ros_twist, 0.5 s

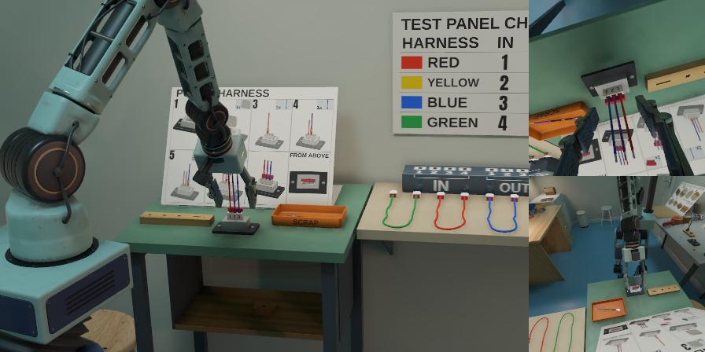R 615 0 75, 54 14 -83, -24 97 1, 66. Base. Camera -972 -956 699, 84 46 -30, 47 -88 -5

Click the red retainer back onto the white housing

twist: {linear: {x: -0.041, y: -0.011, z: 0.157}, angular: {x: 0.00, y: 0.00, z: 0.00}}
gripper: {position: 0.070}
cmd_vel: {linear: {x: 0.000, y: 0.000}, angular: {z: 0.000}}
